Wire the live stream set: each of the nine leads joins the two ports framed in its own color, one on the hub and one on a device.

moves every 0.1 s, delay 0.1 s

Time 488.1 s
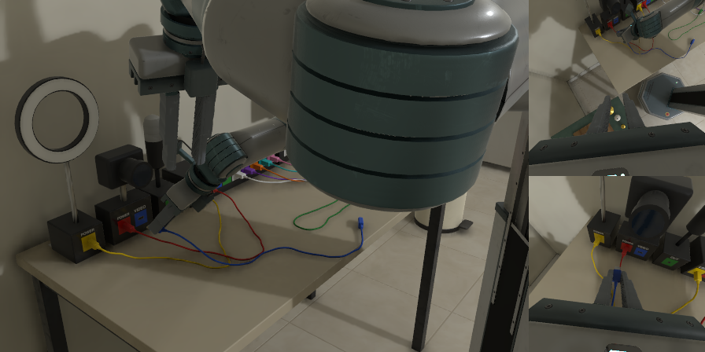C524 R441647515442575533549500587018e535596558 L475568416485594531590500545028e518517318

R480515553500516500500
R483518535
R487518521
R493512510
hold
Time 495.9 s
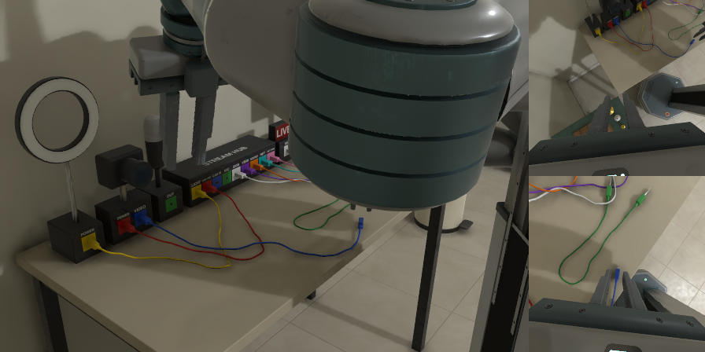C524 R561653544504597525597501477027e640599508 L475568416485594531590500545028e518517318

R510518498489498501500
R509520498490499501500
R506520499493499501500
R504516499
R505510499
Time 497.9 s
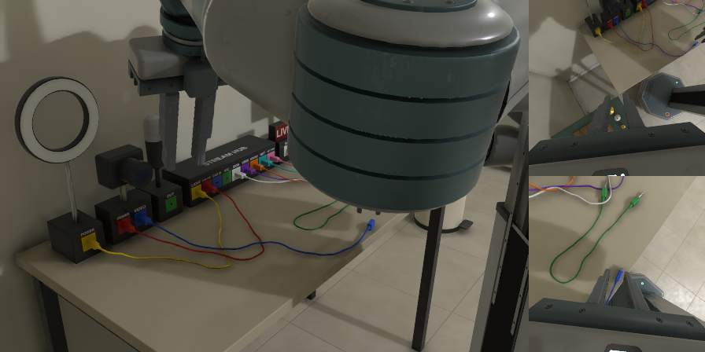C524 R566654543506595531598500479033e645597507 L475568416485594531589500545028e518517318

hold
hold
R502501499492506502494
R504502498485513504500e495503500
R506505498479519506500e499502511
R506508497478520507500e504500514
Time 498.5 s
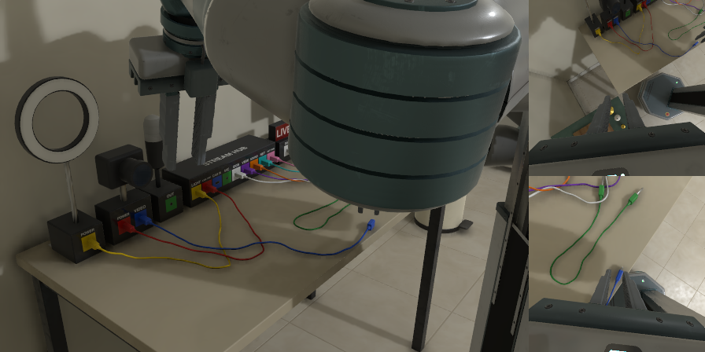C524 R566655542506597525596501473027e644597506 L475568416485594531590500545028e518518318

R505513498481517507500e506498510
R504516498486513506500e505497502
R502517499e503498498
R502517500e501499497
R501513500e500499498
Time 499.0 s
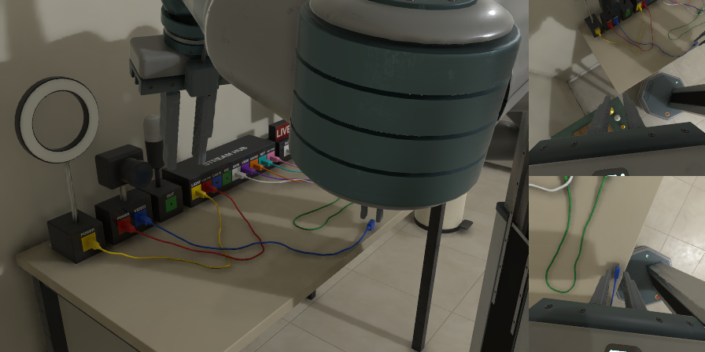C524 R568660541501600500588500452027e646596509 L475568416485594531590500545028e518518318

R501509501500500500473
hold
R501502501
hold
hold
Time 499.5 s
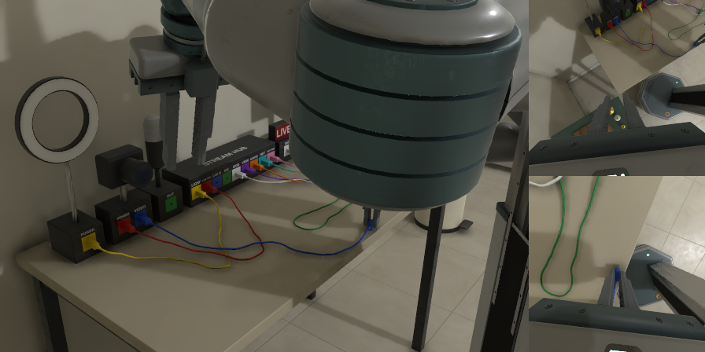C524 R568663541500600500588500452011e646596509 L475568416485594531590500545028e518517318

hold
R500495501
R499488501500499501500
R494478502501496503500
R487472504502491506500
R477472506504483511500
R469477507505476515500
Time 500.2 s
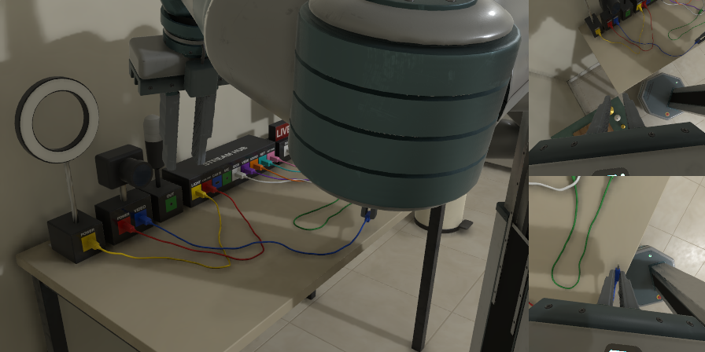C524 R565656542496600501590504457011e646596510 L475568416485594531590500545028e518518318

R465483507505472519500
R465488507504470521500e524483543
R466492507502469523500
R468494507500468523500
R469495506497468523500
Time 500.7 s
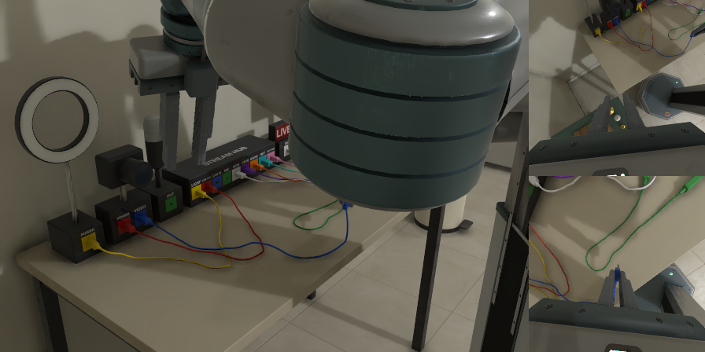C524 R550650545469595500595531497011e654591525 L475568416485594531590500545028e518518318

R470495506496468523500
R470495506494469522500
R471495507492469522500
R472495507490470520500
R474495507489472518500e466465597
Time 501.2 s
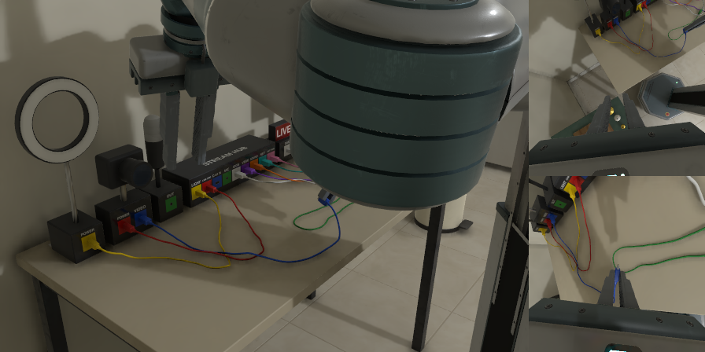C524 R538649546446580474572560534011e658580557 L475568416485594531590500545028e518518318

R474496508489474515500e459478577
R474497509489475514500e457496550
R472496508488475513500e453512531
R468494507485473513500e443524521
R464492507484472513500
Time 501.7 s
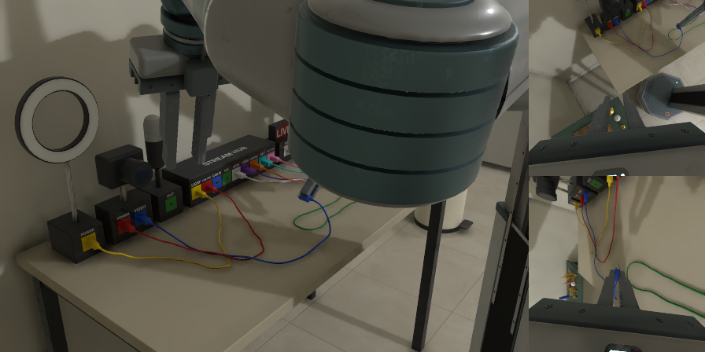C524 R526648550448561441542579545011e643573586 L475568416485594531590500545028e518518318

R461491507484473511500
R463493507487478509500
R472504506494486504500
R482516504502493500500
R488527502508498497500
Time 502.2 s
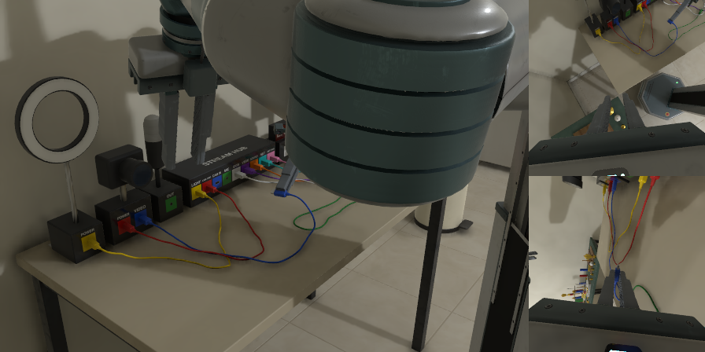C524 R512647553464542417517591539011e614584592 L475568416485594530590500545028e518517318

R490531501511500496500
R490530501510500496500
R491527502509500496500
R493521502507500497500
R495516501506500498500
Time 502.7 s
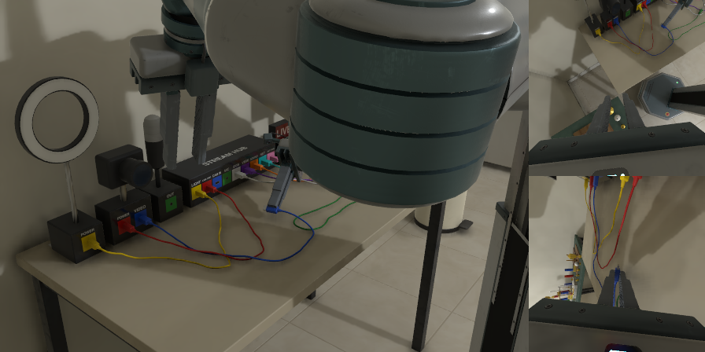C524 R507659553468554423522584550011e606587592 L475568416485594531590500545028e518517318

hold
R499503499502500500510
R500498498
R500495498
R502497502
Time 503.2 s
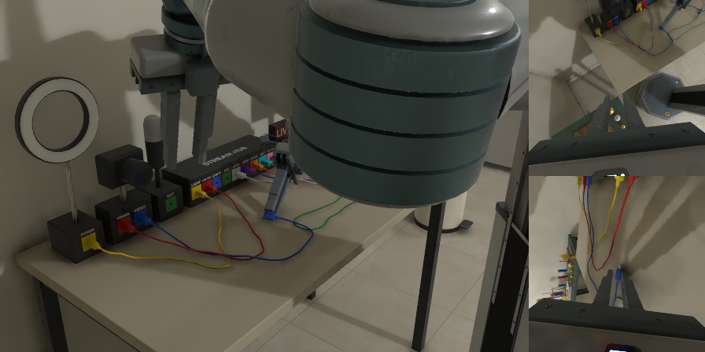C524 R506661553468558425522582553020e604587592 L475568416485594531590500545028e518517318

R503495505
R504491508
R505487509501500499500
R505482509508500496500
R504479508516500494512
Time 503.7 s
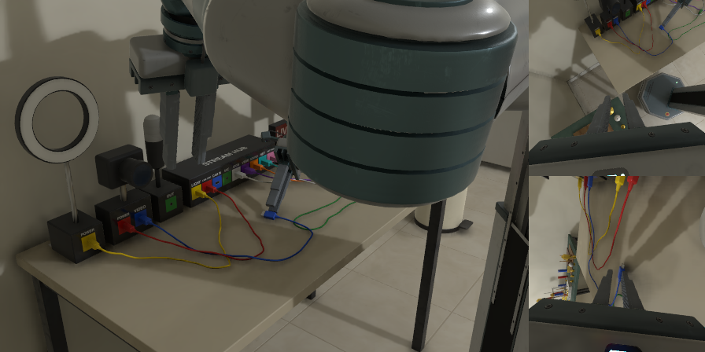C524 R507659556469559425523581554021e605586594 L475568416485594531590500545028e518517318

R502483504524503494500e502460536
R500489498528505496500e498463532
R500494494530507498500e496476521
R499495492530507499500e495495505
R497495493530506500500e494514491
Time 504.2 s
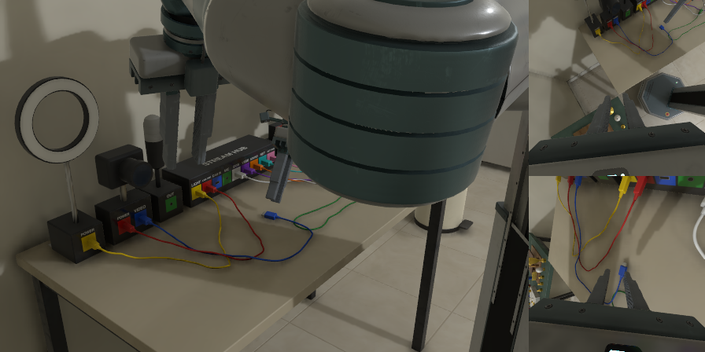C524 R508654556471584453533554577033e606572606 L475568416485594530590500545028e518517318

R496496494532506501500
R496498495534505501500
R495497496534504502500
R495497497530503502500
R496497498523502501500
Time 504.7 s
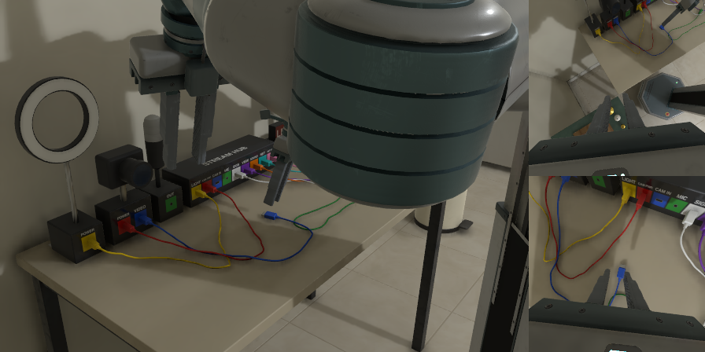C524 R506653553469595498538515591033e602583598 L475568416485594531590500545028e518518318

hold
hold
R501499501
hold
hold
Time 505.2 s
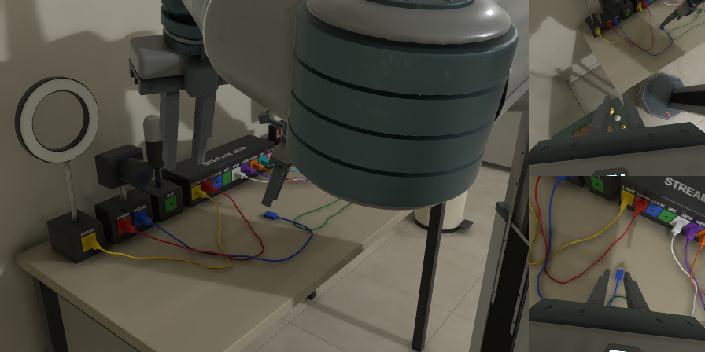C524 R505653553469594513539500592033e597590591 L475568416485594531590500545028e518517318

hold
hold
hold
R501499499
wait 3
R501501502500502501500
R502504504501504501500
R502508506501506501500
R502511506501507500500
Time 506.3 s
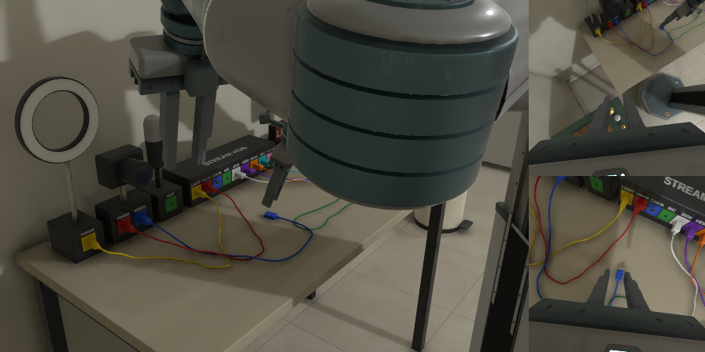C524 R505653553469594513541501591033e598590590 L475568416485594531590500545028e518518318

R502515505500506500500
R502518504500504500500
R501520502
R501519501
R501515501
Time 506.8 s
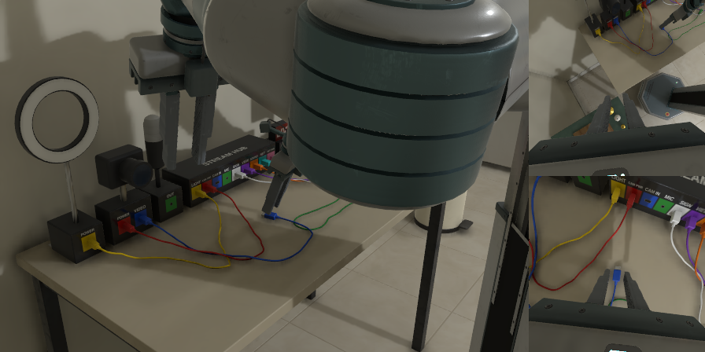C524 R506660555470594516547500588033e600593587 L475568416485594531590500545028e518517318

R501511501
R501506500
hold
hold
R501500500
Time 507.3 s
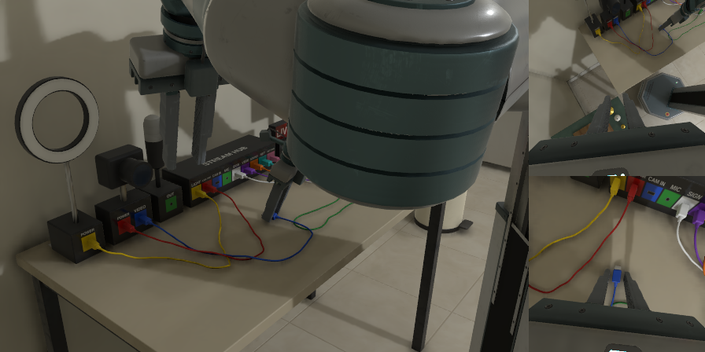C524 R506664555470594516548500588033e600594585 L475568416485594531590500545028e518517318

R501500500500500500467
hold
hold
hold
hold
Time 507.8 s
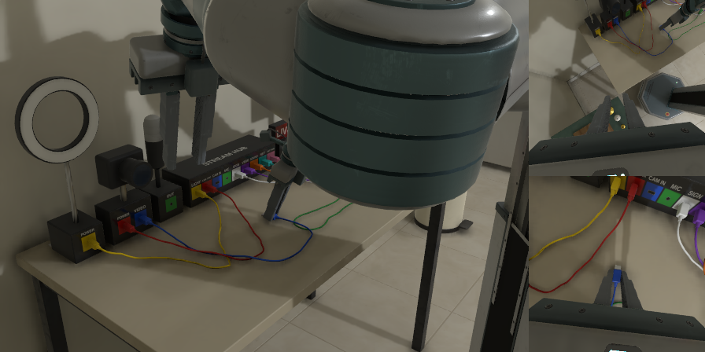C524 R506665555470594516547500588018e600594585 L475568416485594531590500545028e518517318

hold
R501490500
R500479501
R494466506500501500500
R485459514500503501500e482491514
R470463529501507501500e471491514
R458472541501510501500
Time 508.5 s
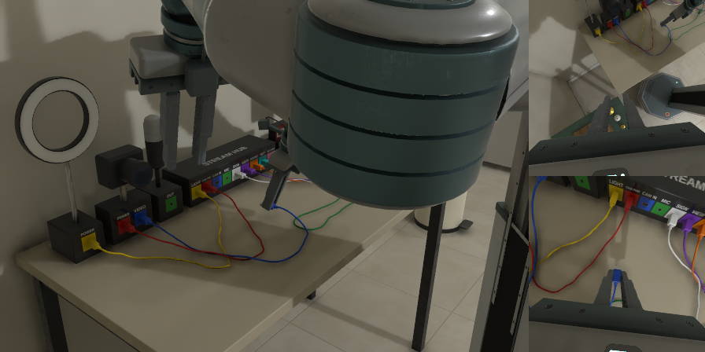C524 R504656557470594517548500587018e598592588 L475568416485594531590500545028e518518318

R449485549501512500500
R447496551500512500500
R452506545500511501500
R460513537500508501500
R472517526
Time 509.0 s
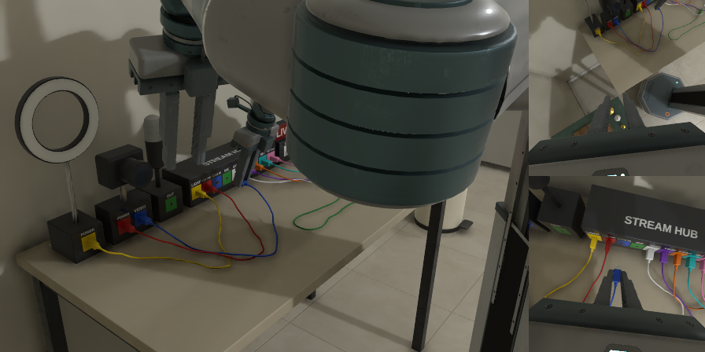C524 R484650576473594522562500579018e583590591 L475568416485594531590500545028e518517318

R482517517
R492512509
hold
hold
hold
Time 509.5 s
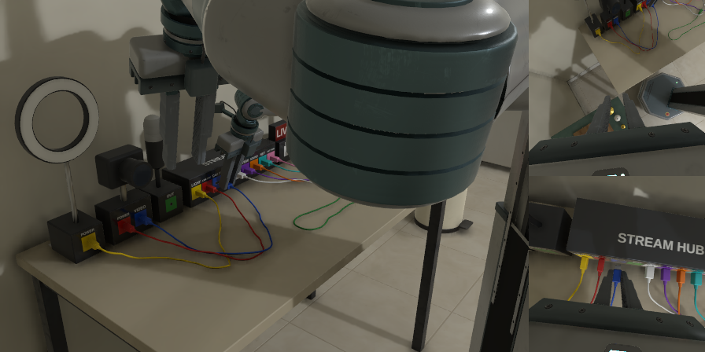C524 R476656583473594523564500577018e577591589 L475568416485594531590500545028e518517318

hold
R499500500
R497500501
R496500502
R496499503
R496499504
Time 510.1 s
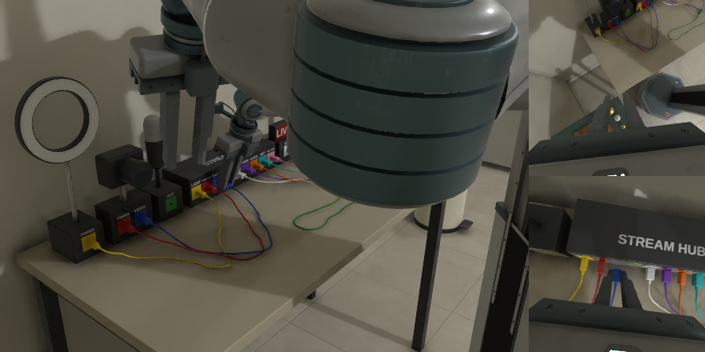C524 R475656584473593523564500577018e576591589 L475568416485594531590500545028e518517318

R496499504
R496499504
R496499504
R495499505
R493499506
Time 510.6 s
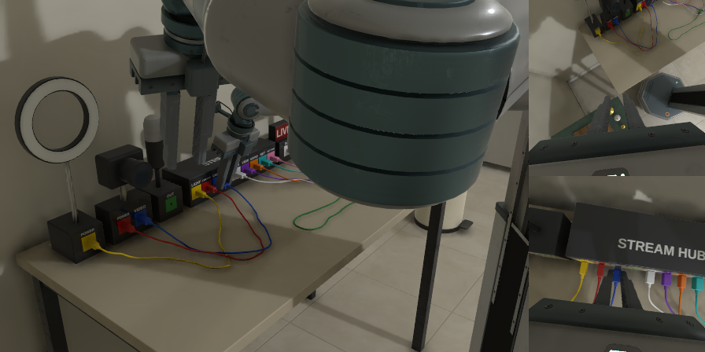C524 R474656585473594523564500577018e575591589 L475568416485594531590500545028e518517318

R492499507
R491499508
R489499509
R488500511
R486500512
